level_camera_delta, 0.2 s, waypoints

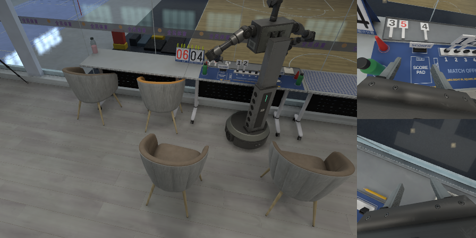R 1295 1403 2716, -18 95 26, 93 8 37, 69. L 478 1306 2490, 29 71 64, 91 1 -41, 78. Base. Camera 2269, 0 67 74, 100 0 0

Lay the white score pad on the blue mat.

R543509494490518495500 L505500499500500500500 B500500500
